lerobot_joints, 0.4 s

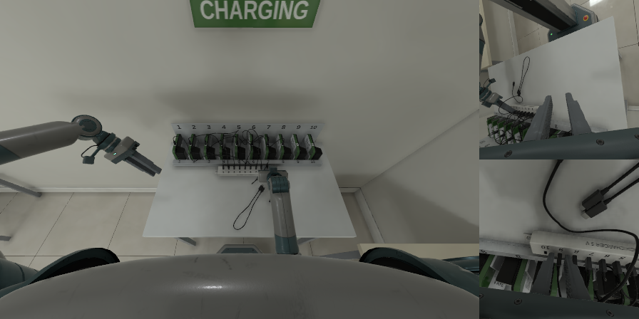R joints -7 -8 -6 110 -12 -58 4, 575 -150 51, 72 0 -69, 1 100 0, 21. L joints 76 73 -101 105 117 -62 15, 458 353 219, -15 -55 -82, 0 83 -55, 28. Torso joints 911. Base. Head 0 56. Camera 125 3 804, 56 0 -83, 0 -100 0
{"right_j1.pos": -6.8, "right_j2.pos": -8.5, "right_j3.pos": -6.1, "right_j4.pos": 109.9, "right_j5.pos": -12.0, "right_j6.pos": -57.7, "right_j7.pos": 3.9, "right_grip.pos": 16, "left_j1.pos": 76.3, "left_j2.pos": 73.1, "left_j3.pos": -100.6, "left_j4.pos": 105.0, "left_j5.pos": 117.0, "left_j6.pos": -61.7, "left_j7.pos": 15.3, "left_grip.pos": 22, "t1.pos": 911.3, "forward.pos": 0.0, "left.pos": 0.0, "turn_left.pos": 0.0, "pan.pos": -0.1, "tilt.pos": 56.0}

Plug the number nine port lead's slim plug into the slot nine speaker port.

{"right_j1.pos": -7.3, "right_j2.pos": -8.6, "right_j3.pos": -6.3, "right_j4.pos": 111.5, "right_j5.pos": -12.1, "right_j6.pos": -59.0, "right_j7.pos": 3.6, "right_grip.pos": 16, "left_j1.pos": 76.3, "left_j2.pos": 73.2, "left_j3.pos": -100.6, "left_j4.pos": 105.0, "left_j5.pos": 116.9, "left_j6.pos": -61.6, "left_j7.pos": 15.3, "left_grip.pos": 22, "t1.pos": 911.6, "forward.pos": 0.0, "left.pos": 0.0, "turn_left.pos": 0.0, "pan.pos": -0.1, "tilt.pos": 55.9}
